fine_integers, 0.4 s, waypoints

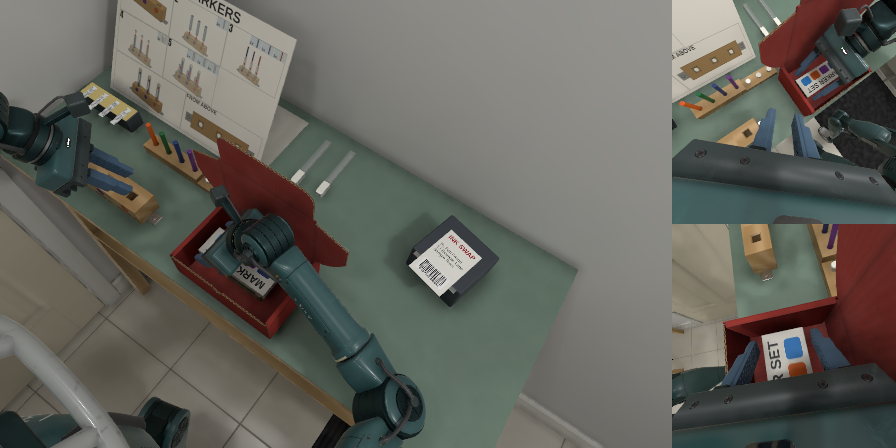R 470 90 61, 11 61 -79, 98 -19 -1, 72. L 453 229 199, 32 -48 -81, -84 -55 -1, 24. Base. Camera 181 -221 869, 46 15 -88, 41 -91 6
46976,9036,6140,-20251,-16748,-6930,7174,45266,22861,19864,24162,-13099,7781,2376,0,0,0

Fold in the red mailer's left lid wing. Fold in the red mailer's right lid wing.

45989,7475,11401,-20268,-16741,-6899,7174,45261,22862,19871,24161,-13100,7783,2376,-2,-4,-1
